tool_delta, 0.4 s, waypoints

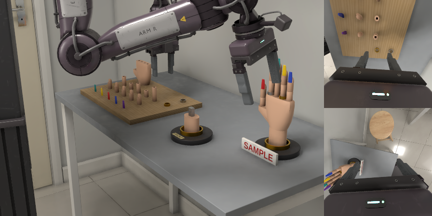R 213 322 1010, 24 97 -1, -65 16 -74, 110. L -8 458 1659, 0 100 0, 85 0 53, 55. Base. Camera 1346, -1 34 94, 100 2 0

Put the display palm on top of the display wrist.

R500500500 L645538491500500500500 B500500500
